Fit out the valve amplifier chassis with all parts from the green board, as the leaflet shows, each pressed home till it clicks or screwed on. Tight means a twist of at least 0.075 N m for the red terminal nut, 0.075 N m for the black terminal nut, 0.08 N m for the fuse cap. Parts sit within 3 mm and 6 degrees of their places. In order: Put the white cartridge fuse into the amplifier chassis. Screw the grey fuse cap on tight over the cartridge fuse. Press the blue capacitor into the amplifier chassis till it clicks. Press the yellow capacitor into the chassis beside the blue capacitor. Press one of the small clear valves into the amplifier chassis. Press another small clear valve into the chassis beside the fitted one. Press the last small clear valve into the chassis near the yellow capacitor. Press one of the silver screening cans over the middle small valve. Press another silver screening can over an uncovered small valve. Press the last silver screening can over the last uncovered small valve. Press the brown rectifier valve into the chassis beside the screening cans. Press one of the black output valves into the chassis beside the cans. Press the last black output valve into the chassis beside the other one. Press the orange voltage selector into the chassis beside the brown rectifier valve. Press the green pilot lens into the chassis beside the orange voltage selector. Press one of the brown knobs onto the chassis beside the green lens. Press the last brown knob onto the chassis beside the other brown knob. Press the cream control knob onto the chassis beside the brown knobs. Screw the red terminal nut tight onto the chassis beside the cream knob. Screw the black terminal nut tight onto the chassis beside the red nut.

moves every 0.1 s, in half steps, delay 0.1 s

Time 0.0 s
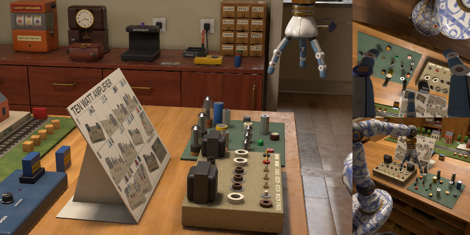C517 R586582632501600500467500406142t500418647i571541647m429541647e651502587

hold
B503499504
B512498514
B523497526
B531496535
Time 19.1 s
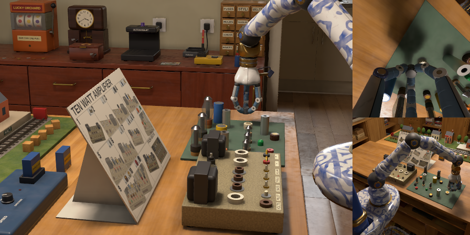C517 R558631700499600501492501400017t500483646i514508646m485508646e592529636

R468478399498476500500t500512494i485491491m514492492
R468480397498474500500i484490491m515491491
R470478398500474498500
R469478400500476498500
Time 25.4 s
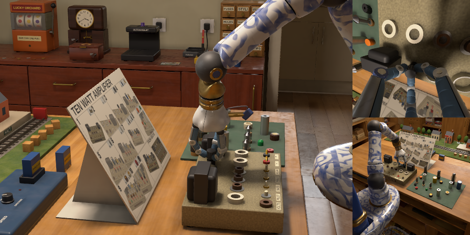C517 R522627583504595530436526427017t500483647i514507646m485508645e586521566

R499502502505600532500i488494495e504510464
R500502502505598532500
R500502502505600532500
R499502502503600532500
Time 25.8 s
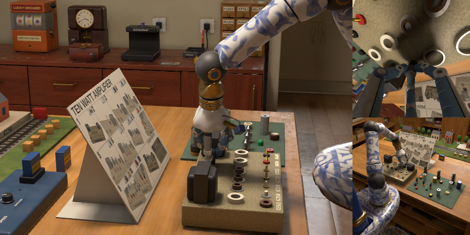C517 R522627583504595531401507493017t500484646i514508646m485508646e588523559

R499502502503600532500
R500502502505600532500
R500502502505600532500e505520458
R500502502505598532500t500509496m512493493
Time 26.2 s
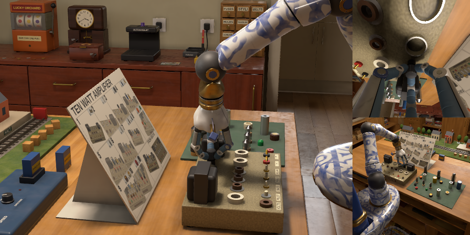C517 R522627583505595530418486555017t500484646i514508646m485509646e588525555

R500504502505600532500
R500504502505600532500t500506497i491494495m510495495
R501502504505600532500t500502499i497498498m503498498
R500502502505592530500t500499500i500500499m499500500
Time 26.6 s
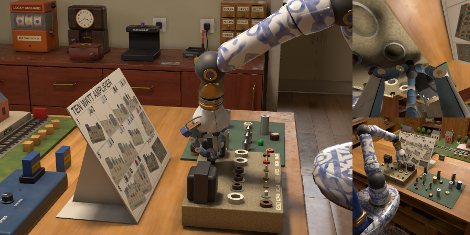C517 R522627583505595531492470595017t500485645i515509647m485510646e589531545

R500502502502558518500t500499500i500501499m498500500
R500500502t500498500i501501499m498500500
R500494500500500500500t500497500i501501500m498501500
R499488496501490498500t500496500i502501500m497501500
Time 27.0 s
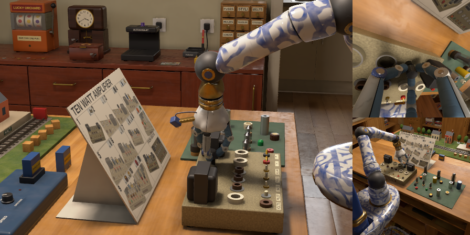C517 R522627583505595530528470591022t500482645i516510646m483510646e590532542

R499486494501478494500i502501500m498501500
R499486496498468490500t500499500
R500490498497458486500i502501500e503488512
R501494498498452484500t500499501
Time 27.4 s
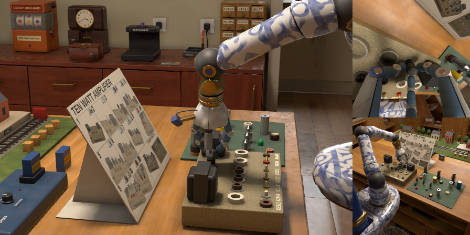C517 R521624582504595530509469595027t500479645i518511646m481511646e591530544

R501498498498450484500
R500498500498444482500
R500496500497426476500t500499500
R500496498495408470500
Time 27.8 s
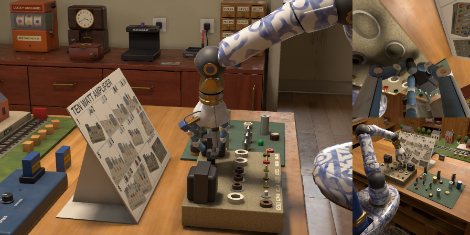C517 R522623582505595531465473590029t500478646i520512646m481511647e590527549

R500496500497398468500
R500498500497396468500
R500498500494396466500
R500498500494398466500
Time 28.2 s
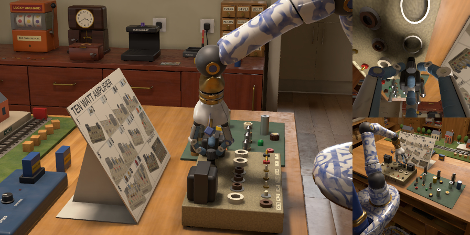C517 R522623581504595531413488548029t500477646i520512646m481511647e590523555

R500500500496396466500e494492528
R500500500496396466500
R500500500496396466500
R500500502495398468500
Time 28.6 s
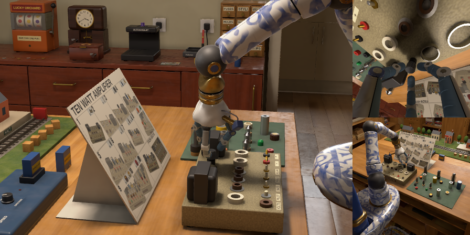C517 R521623581505595531409517463029t500477646i520512646m481511647e588520564

R500500502495398468500
R500498500496396466500
R500498500496396466500e494498520
R500500500497398468500
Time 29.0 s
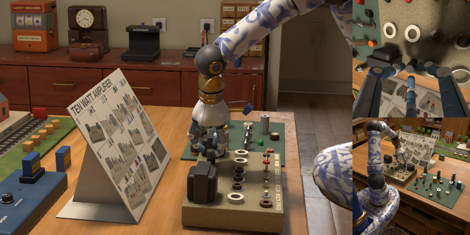C517 R521623581505595531458530414029t500477646i520512646m481511647e587519569

R500500500497396468500
R500500500494396466500
R500502502494396466500
R500504502496396466500t500498500i502501500m498501500
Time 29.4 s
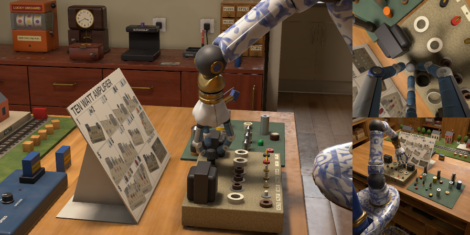C517 R521623581505595531538527411029t500477646i520512646m481511647e586519574

R500504502496394466500
R500504502495400468500
R503508503497426476500e496500509
R501514504499450486500t500502500i498499500m503499500
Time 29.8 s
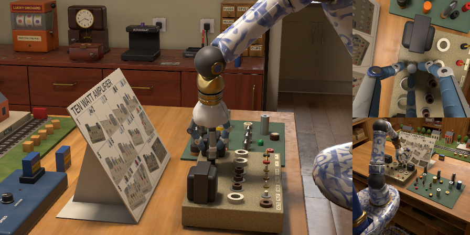C517 R521624582505595530593507463033t500475646i521513646m479512647e585519579

R501516504498466490500t500504500i496498500m504498500
R501512506498476492500m504498500
R501506504499486496500t500504500i496497500m504497500
R500502500t500504500i496497500m504498500
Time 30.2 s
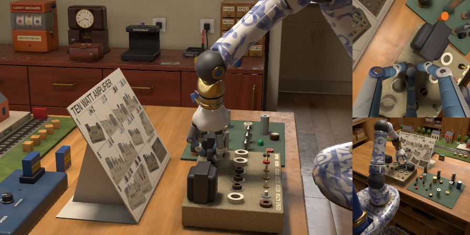C517 R522627583505595530600497492027t500478646i519511646m482510647e583520580

Rt500504500m504498500
R500500500500500500500t500504500i501500500m500500499
R500500500500508502500t500502499i496498498m504497498
R500500500501544514500t500506497i489494495m510494495
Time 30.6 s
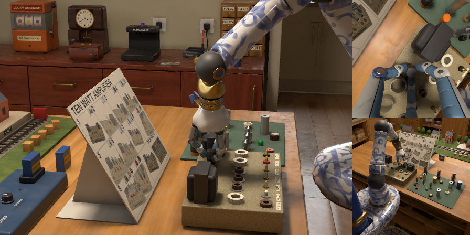C517 R522627583504595530600497495021t500482647i517510647m484509647e583520580

R500500500504582526500t500510495i484491492m516491492
R500500500505600532500t500512494i483491491m516490491
R500500500504604534500
R500498502504606534500m514490492
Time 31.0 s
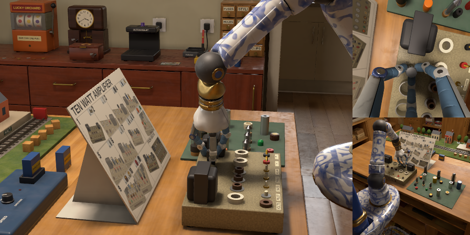C517 R522627583505595531577516439018t500482646i516507646m487509646e584520576

R500498502505604532500i483494492m513490492
R500500500505604532500i484495492e507504468
R500498500506604534500
R500498500506604534500
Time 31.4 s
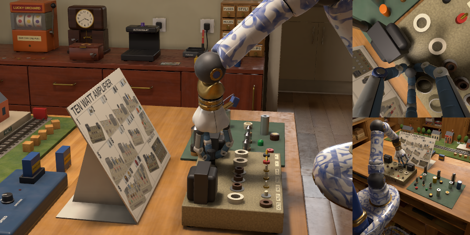C517 R522627583505595530517529406017t500482646i515506645m487509646e585520572

R500498502506606534500t500513493i486497494m513489492
R500498500506606534500
R500500500506604534500
R500500500506604534500i489496496m515488490e508508463
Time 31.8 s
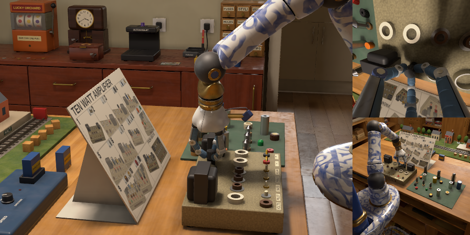C517 R522627583505595530431525432017t500482646i513507643m485508647e586522565

R500500502506604534500
R500500502506604534500
R500500502506604534500i491495497m516487489
R500500502506604534500
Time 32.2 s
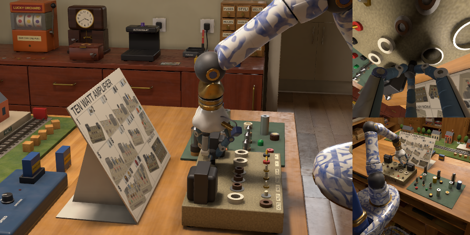C517 R522627583505595530400504503017t500483645i512509644m484509647e587524557

R500500502506606534500
R500502502506604534500e506524455
R500502500508604533500
R500500500507604531500t500510496i490492495
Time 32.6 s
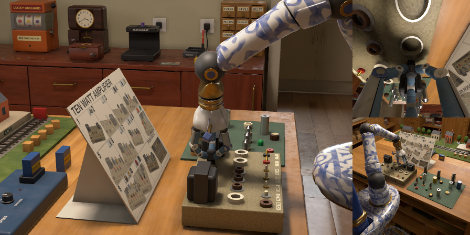C517 R522627583504595530434481572017t500485644i513510645m484508648e589528549

R500500502506604534500t500507497i492493496m513490491
R500502502506604534500t500502500i497497499m505497498
R502502500505598530500t500499500i500500499m499500500
R502500500505562519500t500498500i500501499m498500500
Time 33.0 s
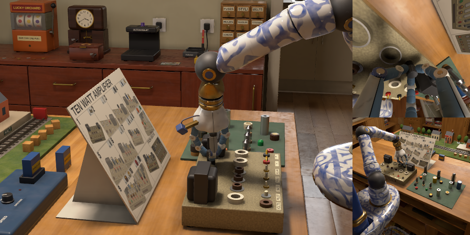C517 R522627583505595530510470595018t500484644i514510646m484509648e589533541

R500498500t500498500i500501499m497500500
R500492500502498500500t500497500i500501499
R501488496499490496500m498501500
R501486494498480492500t500499500
